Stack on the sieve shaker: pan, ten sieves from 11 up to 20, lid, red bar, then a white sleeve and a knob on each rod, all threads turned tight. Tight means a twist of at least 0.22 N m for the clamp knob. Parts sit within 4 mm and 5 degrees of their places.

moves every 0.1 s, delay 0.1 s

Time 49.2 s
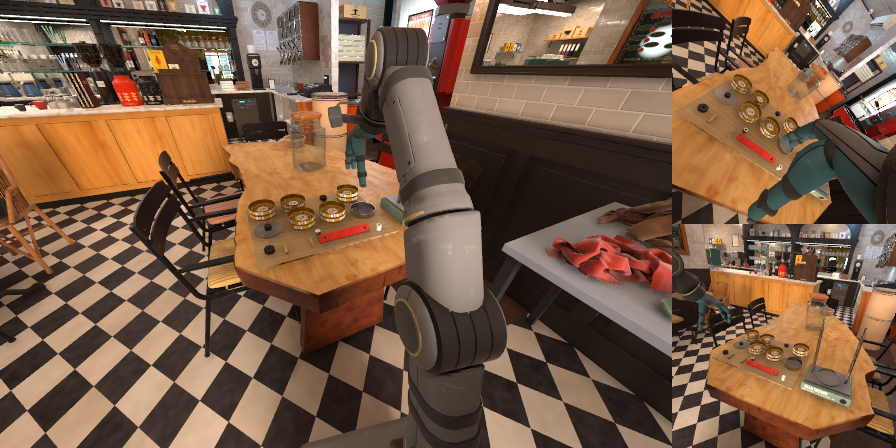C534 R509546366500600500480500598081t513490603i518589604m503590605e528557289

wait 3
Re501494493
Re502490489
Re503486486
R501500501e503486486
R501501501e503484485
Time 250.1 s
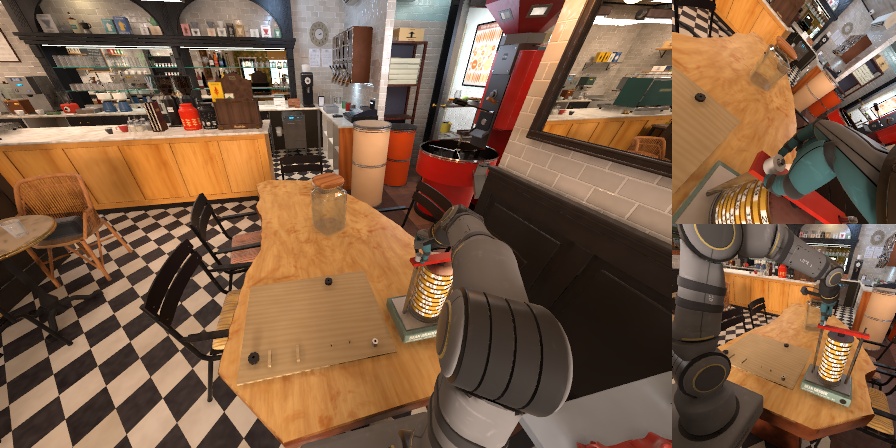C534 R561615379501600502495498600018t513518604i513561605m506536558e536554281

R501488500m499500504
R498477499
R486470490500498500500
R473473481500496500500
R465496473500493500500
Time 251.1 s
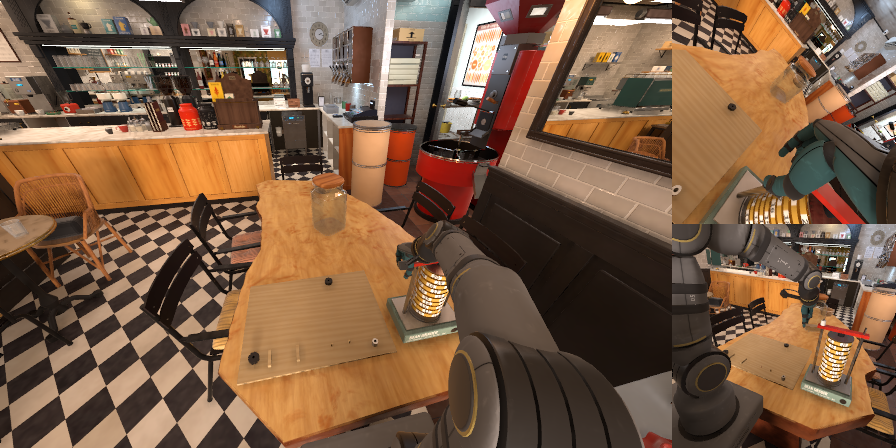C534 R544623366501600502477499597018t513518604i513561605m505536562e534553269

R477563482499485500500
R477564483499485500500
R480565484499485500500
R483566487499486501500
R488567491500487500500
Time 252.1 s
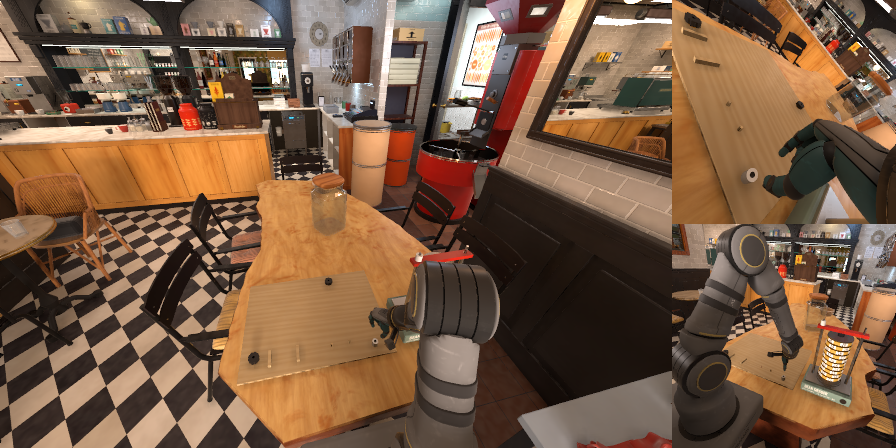C534 R533677357500600499444501583018t513518604i513561605m505536562e535561299

R500523500
hold
hold
hold
R500508500
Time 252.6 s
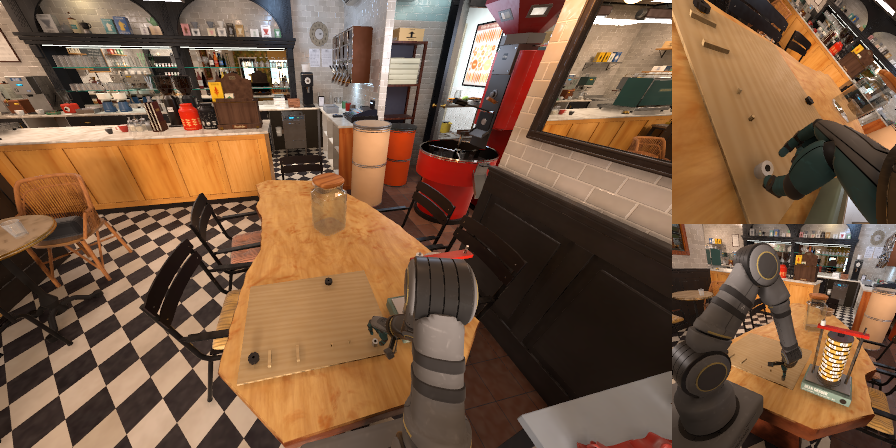C534 R533685357500600500443500582018t513518604i513561605m505536562e536567308

R500515501
R500520501
R500517501
R500511500
hold
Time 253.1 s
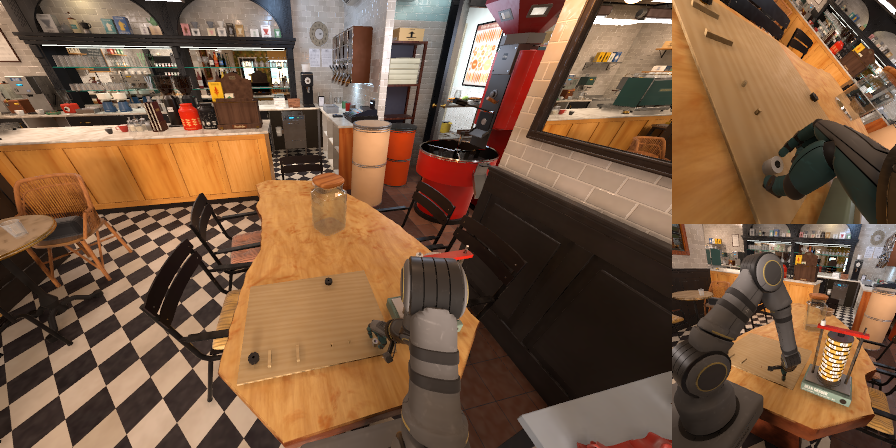C534 R533691357500600500443500582018t513518604i513561605m505536562e536571312

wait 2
Rt500502500i500497500
Rt500504500i500495500
hold
Rt500504500i500495500
Rt500503500i500495500
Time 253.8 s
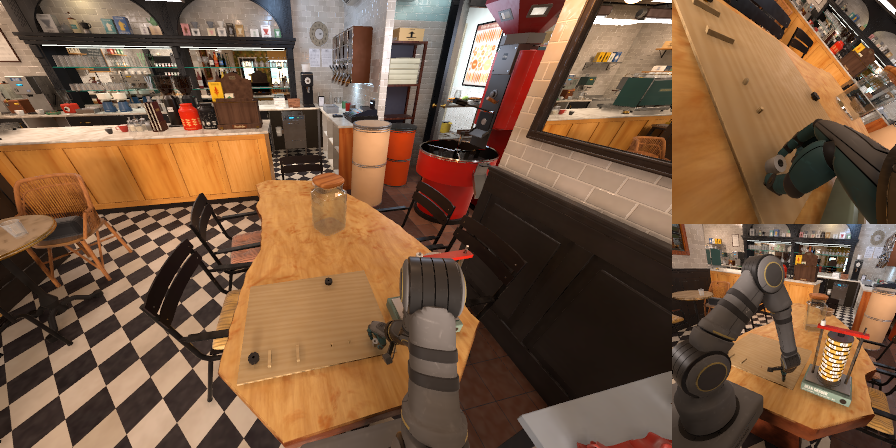C534 R533692357500600500443500582013t513521604i513557605m505536562e536572313

Rt500503500i500495500
Rt500503501i500495500
Rt500499500i500498499
Rt501505499i501493498
Rt501512496i502488495m501500498
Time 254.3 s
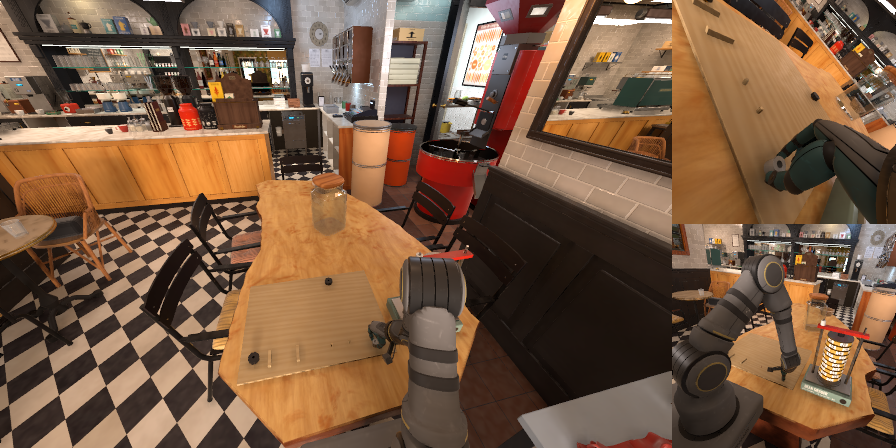C534 R533692357500600500443500582009t513523605i513553605m505536562e536572313

R500498500t501517495i502485495m501500497
R500489500
R501476500t502516495m500500497
R506460497500502500500m500500497
R512448494500503500500
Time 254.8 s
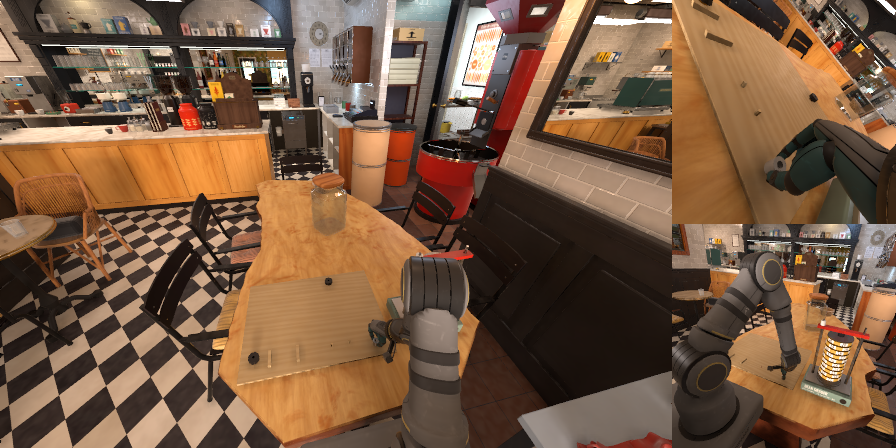C534 R533687357500600500443500582006t512525604i513551605m506536558e536567308

R520442490500504500500m500500497
R527441487499504500500
R532442487499504500500
R534442488499504500500i503485494m500500498
R535443490499504500500
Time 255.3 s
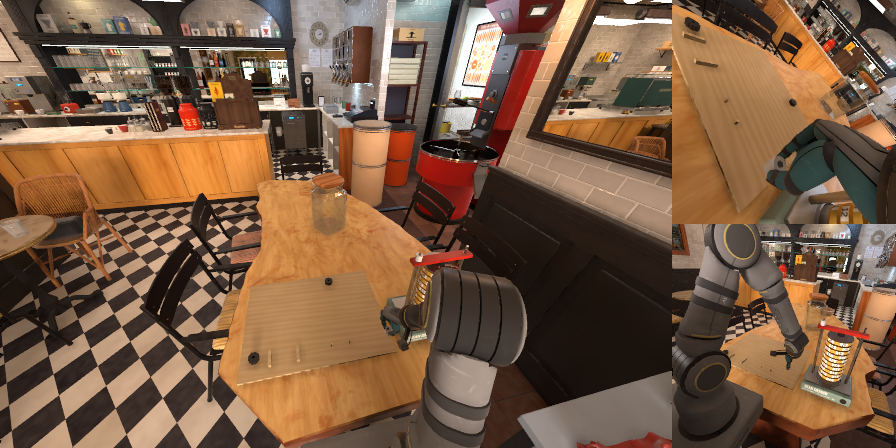C534 R542663353500600501448500585006t512525604i513551605m506537555e536555285

R536443492499505500500
R536443495499507500500m500501499
R536443498499509500500
R536442501499512500500
R536443504500514500500
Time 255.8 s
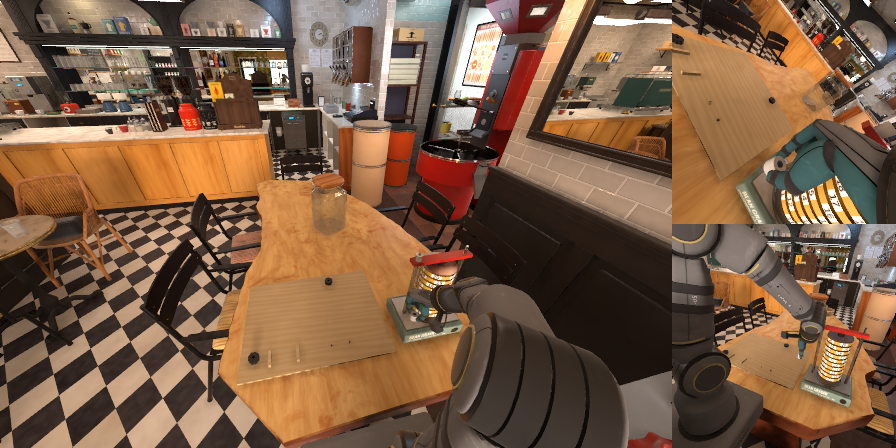C534 R557638350500600500456500590006t512525604i514551605m506537553e536553269

R535443508500517500500
R535444512500519500500
R536445517500521500500
R538450522500522500500t504515495i501486495
R540460530500522500500
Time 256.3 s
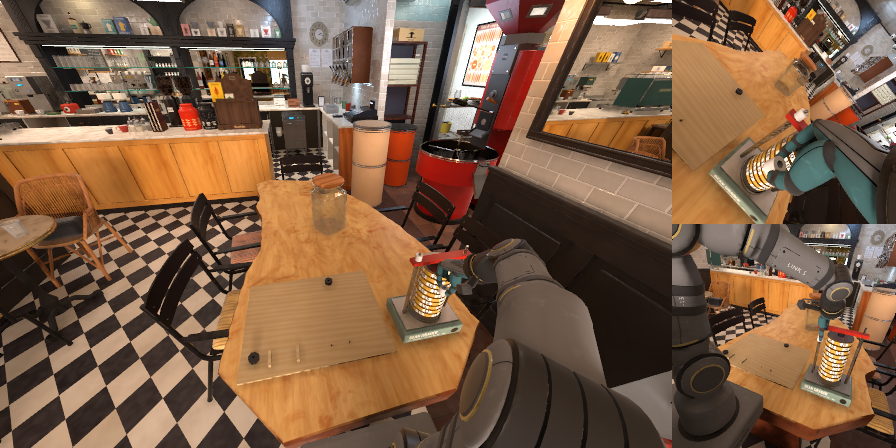C534 R572614354500600500481500598006t512525604i514551605m506538553e536553268

R543471539500522500500
R543483547500521500500
R541492552500519500500
R537498555500516499500
R533501554501512499500
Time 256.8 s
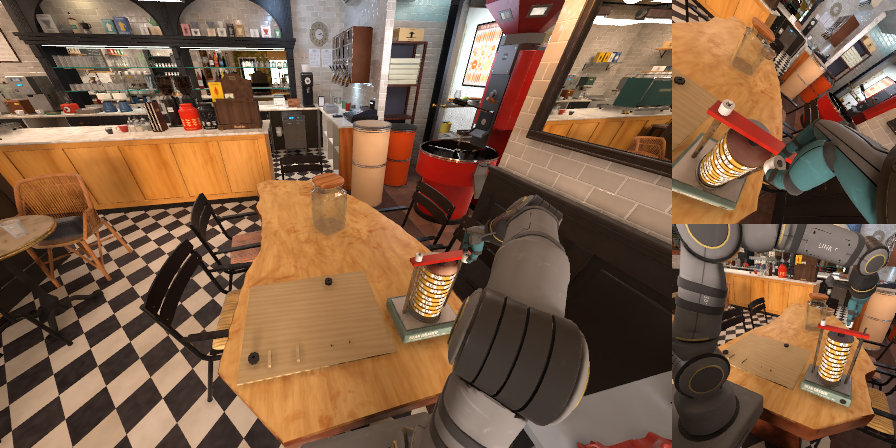C534 R590604372499600499512501599006t514525604i513551605m506538553e541557288

R525504545501508499500
R517507532
R508506518
hold
Rt501514495
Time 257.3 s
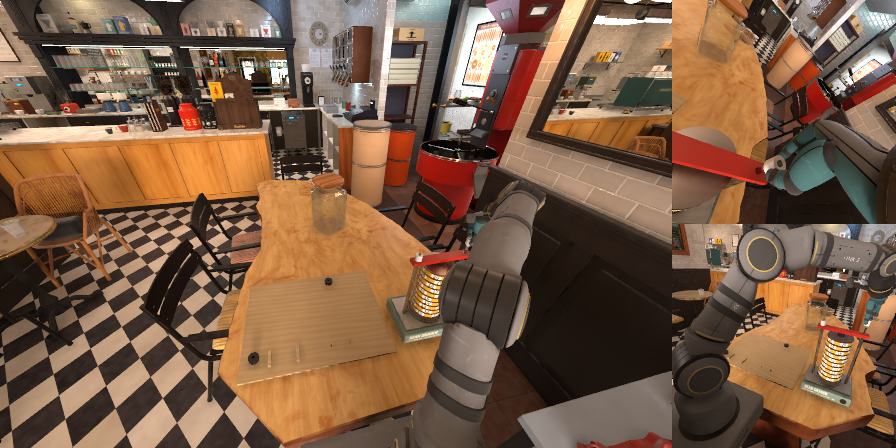C534 R599605387500600499521501598006t514525604i513551605m506538553e546564301

hold
hold
R500501500
R501503500501500499500
R501506500501500498500
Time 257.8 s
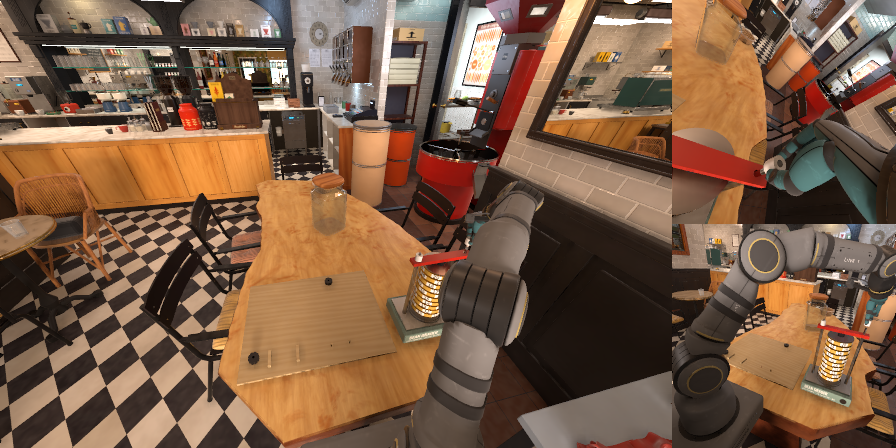C534 R599606387500600500521500598006t514525604i513551605m506538553e546564300

R501507500
R500507500
R500507500
R500507500t500514496
R500507501
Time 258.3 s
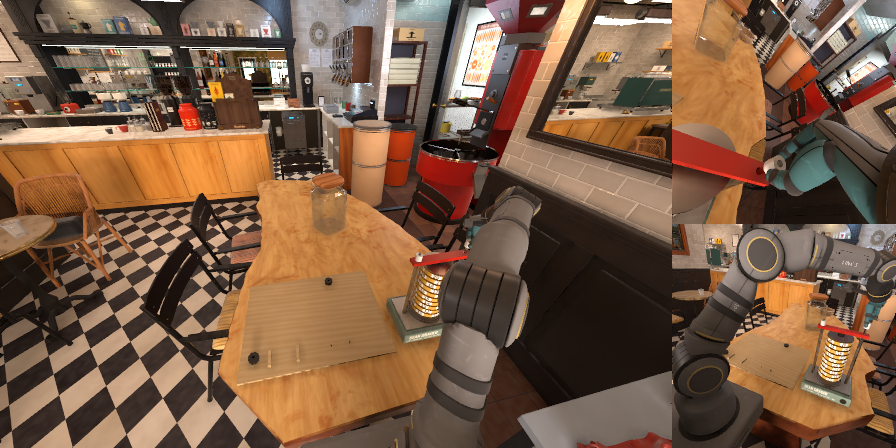C534 R599608387502600501521499598006t514525604i513551605m506538553e546563300

R500507501
R500507501
R500507500
R500507500
R500507500
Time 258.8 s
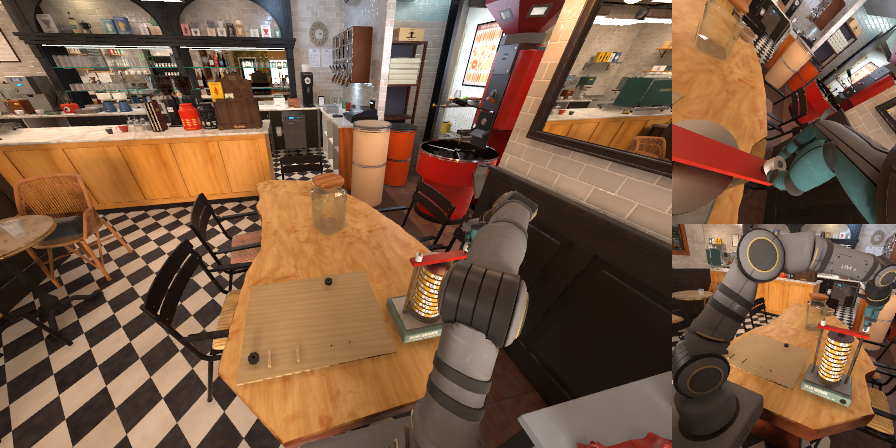C534 R599612387502600501521499598007t513525604i513551605m506538553e546563300

R500507500
R500507500
R500506500
hold
hold
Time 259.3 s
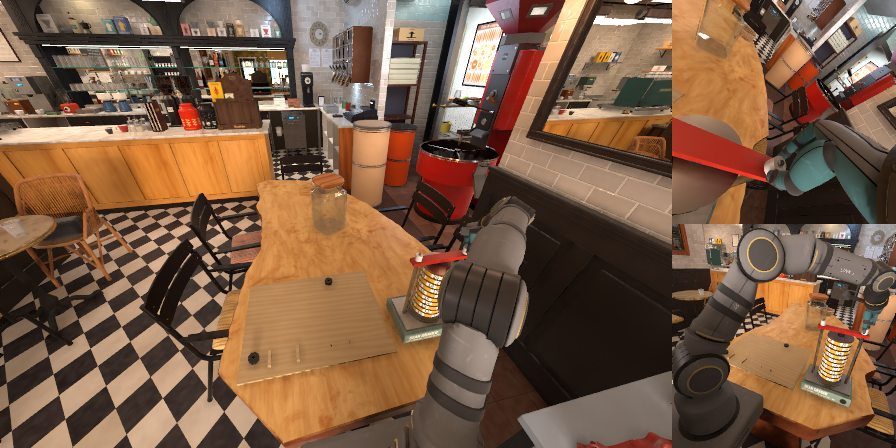C534 R599614387502600501521499598007t513525604i513551605m506538553e546563300

Rt501512496i502487495
hold
Rt501511497i502489496
Rt501505499i501495499
Rt500500501i500501500
Rt500499500
Rt500498500i500501500
Ri500502500
Rt500496500i500504500
Rt500491500i499511500m500500502
Rt500487500i499514500m500499506
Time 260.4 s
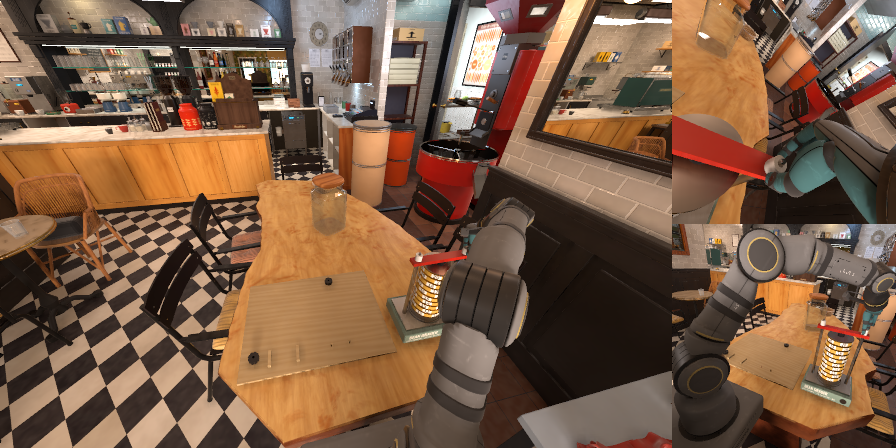C534 R599615387502600501521499598015t512520604i513557605m506538553e546563300

Rt500491500i500511500m500499507
Rm499499506
Rm499500504
hold
hold
R500499501
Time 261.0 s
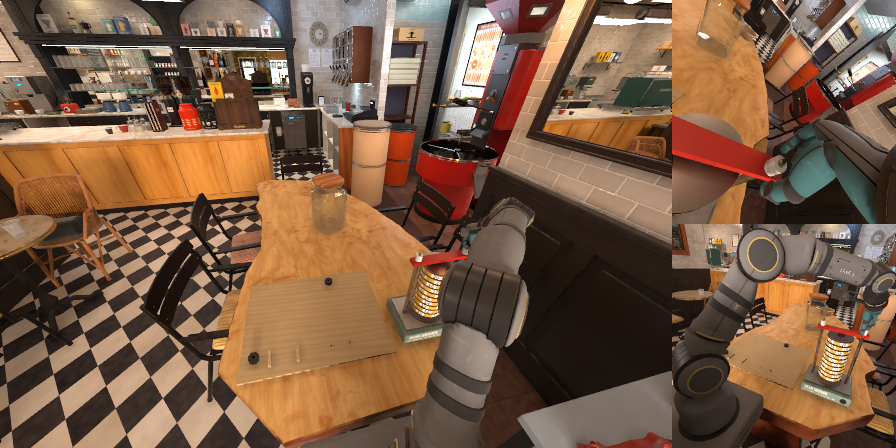C534 R599615387502600501521499598029t512511604i513568605m505536562e546563300

R499491500
R497480500
R483475496500499500500
R464477492500498500500
R445485489500496500500
R435492489500494500500
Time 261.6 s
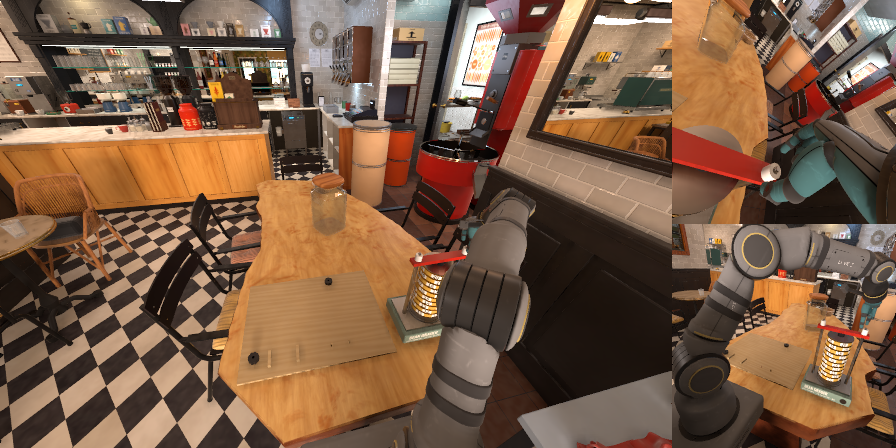C534 R592607385502600501520499598029t512511604i513568605m505536562e541559294

R432497490500492500500
R431500492499492501500
R431501494499491501500
R431503495499491501500
R432508495499489500500
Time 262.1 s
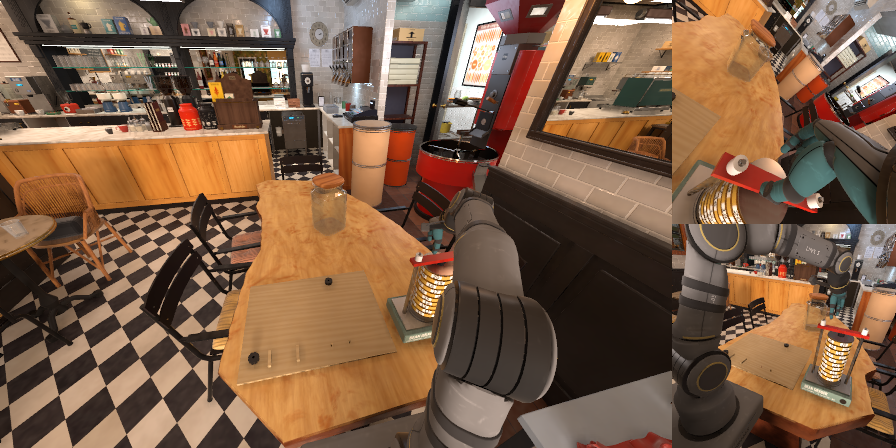C534 R563606381501600501508499600029t512511604i513568605m505536562e535554281

R433514495499489500500
R436521495500489500500
R438528494500489501500
R440533493500488501500
R441535491499488501500
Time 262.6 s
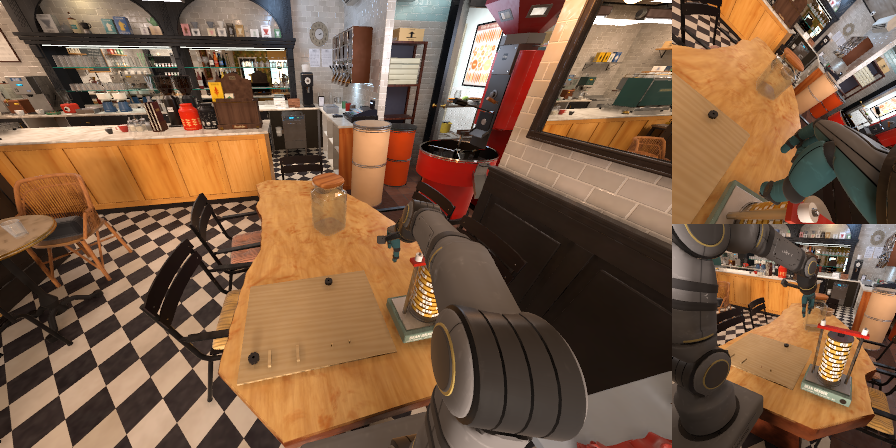C534 R535614379501600501492499600029t512511604i513568605m505536562e533553276

R442535490499487500500
R443536488499487500500
R443536486500487501500
R443536484500488501500
R444536482500488501500
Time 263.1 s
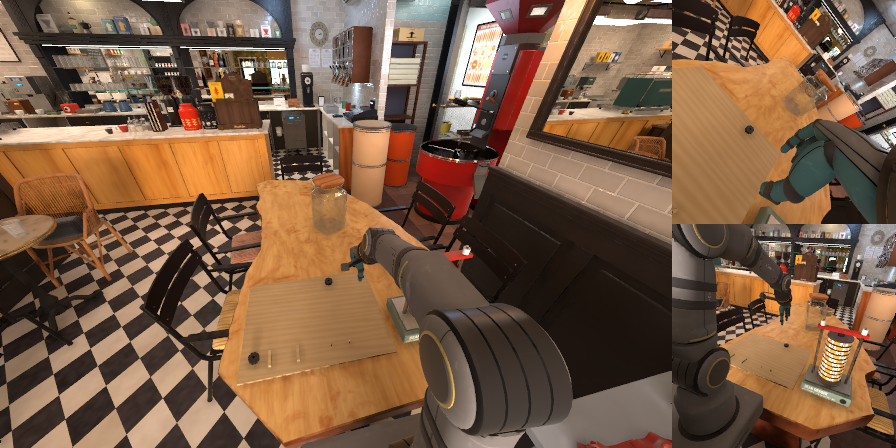C534 R510630374501600501474500597029t512511604i513568605m505536562e530554278

R445536481500488500500
R445536479499487501500
R446536478500487501500
R446537477500488501500
R447537476500489501500
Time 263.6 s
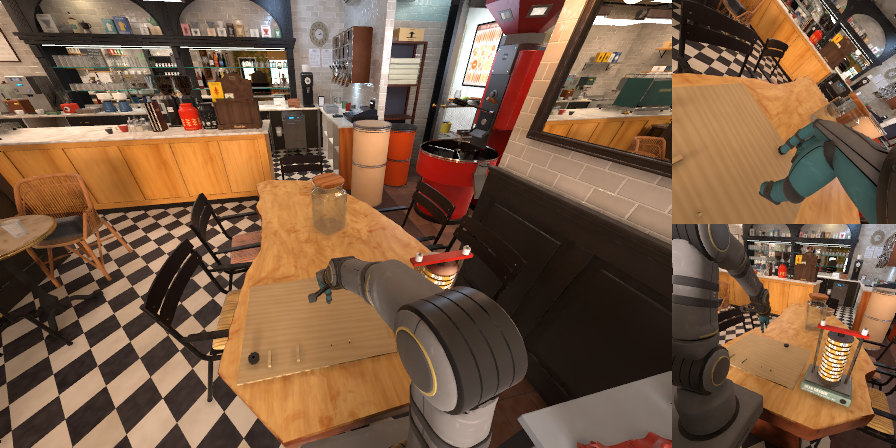C534 R486645365501600501457500590029t512511604i513568605m505536562e525555283

R447537475499489500500
R448538475500489500500
R448538476500490500500
R448539476500490501500
R448539478500491501500
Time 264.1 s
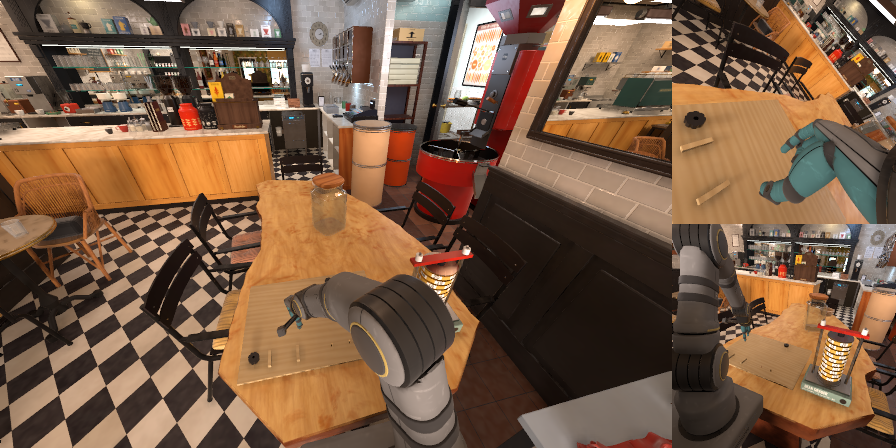C534 R466660356501600500444500583029t512511604i513568605m505536562e514559289

R448539479500492501500
R448538481500493501500
R449537482500494501500
R456533486500495501500
R467527490
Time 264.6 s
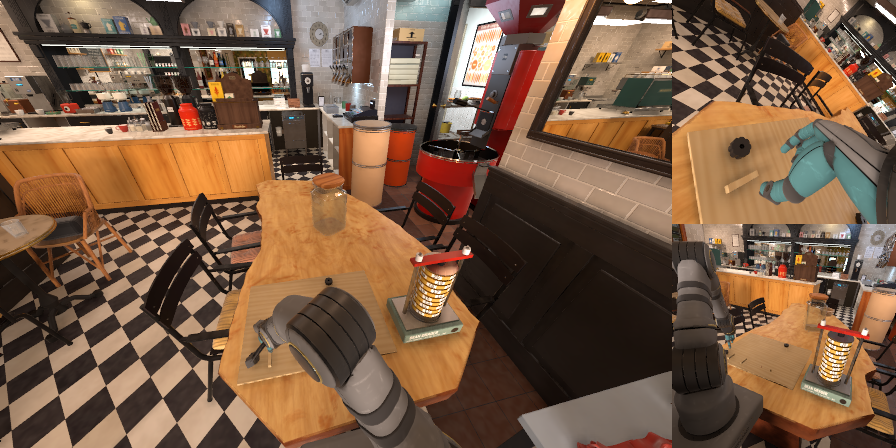C534 R441678346500600500434500575029t512511604i513568605m505536562e493572292

R481517494
hold
hold
hold
R501500501
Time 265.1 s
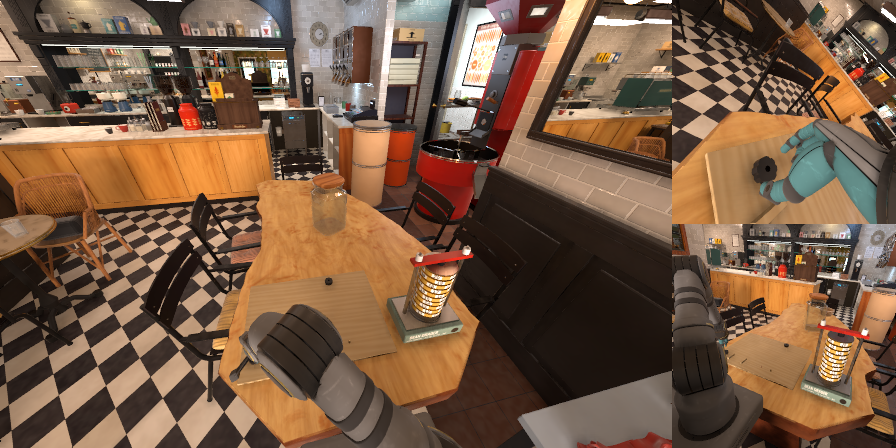C534 R434684344500600500433500574029t512511604i513568605m505536562e488576291

hold
R501502501
R500509502
R500516502
R500519502
R501517502
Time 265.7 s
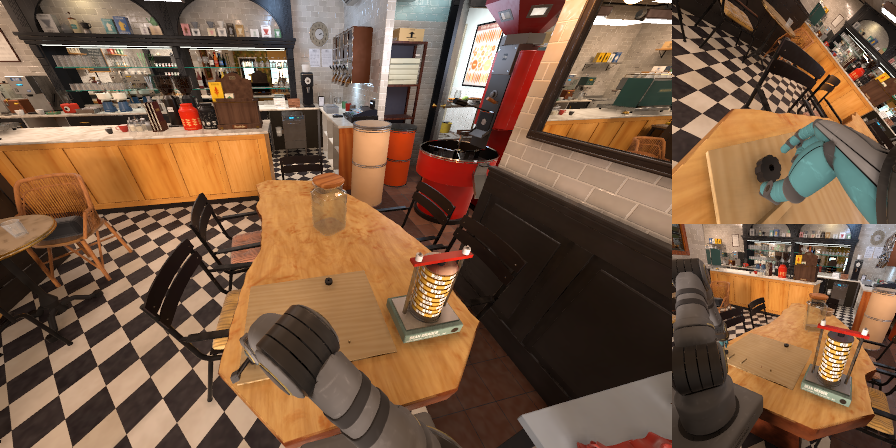C534 R434688344500600500433500574029t512511604i513568605m505536562e487578293

hold
R502504501
hold
hold
hold
hold
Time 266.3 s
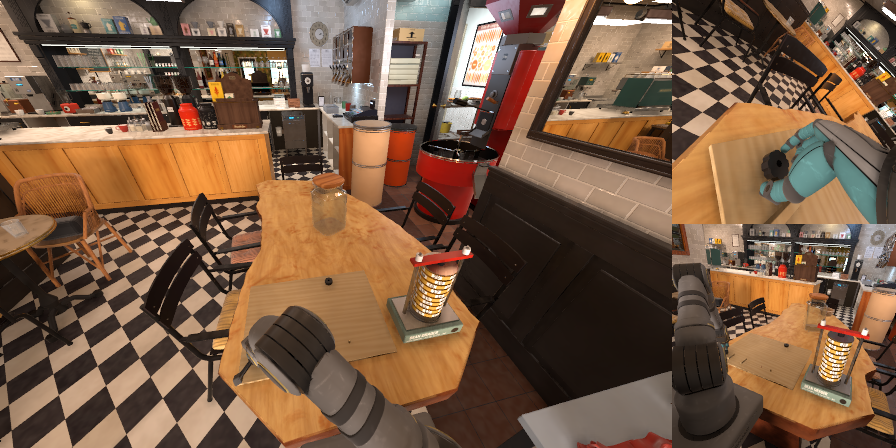C534 R434691345500600500433500574029t512511604i513568605m505536562e486581294

hold
R501499500
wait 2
Rt501504500i500496500
Rt501506500i500495500
Rt500505500i500495500
Rt500504500i500495500
Rt500504500i500495500
Ri500495500
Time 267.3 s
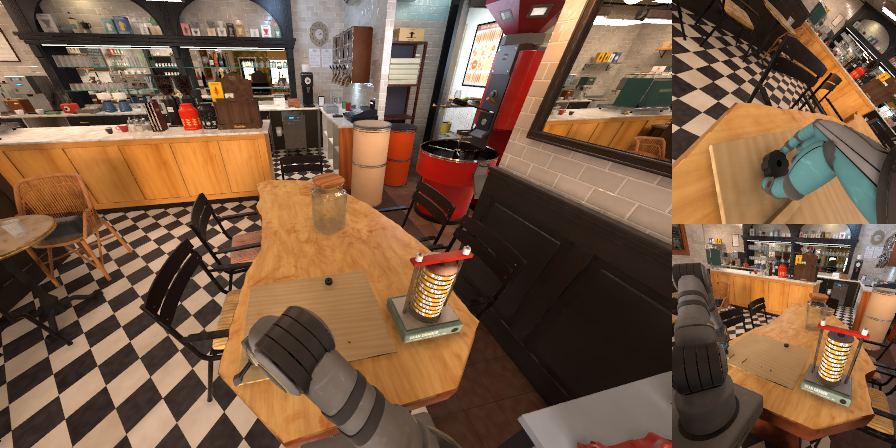C534 R434691345500600500433500574020t513517604i513562605m505536562e486581294

Rt500504500i500494500
Rt500504500i500499500
Rt500504499i500495499
Rt500510498i501489497m500500498
Rt501515496i502483495m500500497
hold
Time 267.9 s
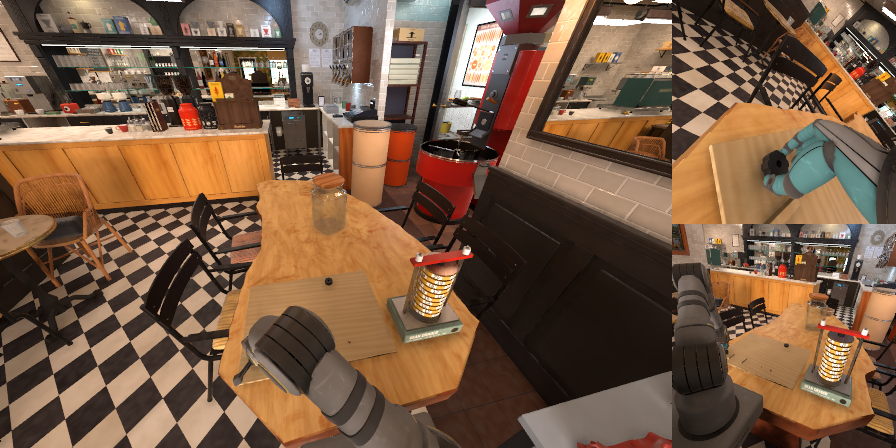C534 R434691345500600500433500574016t513519604i513558605m505537560e486581294

R501495500t501516496i502484496m500500497
R501484500
R505470502500501500500m500500497
R516457506
R529451512500503500500
